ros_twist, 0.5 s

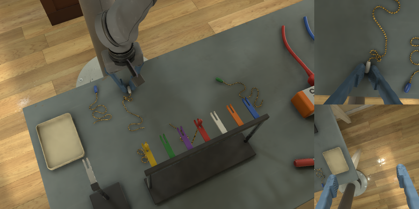R 460 -624 287, 0 0 -100, -42 -91 0, 124. L 496 -205 13, 0 0 -100, -38 -92 0, 9. Camera 882 -420 732, -35 30 -89, 66 76 0

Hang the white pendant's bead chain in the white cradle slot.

right_twist: {linear: {x: 0.000, y: 0.000, z: 0.000}, angular: {x: 0.00, y: 0.00, z: 0.00}}
right_gripper: {position: 0.124}
left_twist: {linear: {x: 0.008, y: 0.003, z: 0.069}, angular: {x: -0.06, y: -0.04, z: 0.13}}
left_gripper: {position: 0.008}
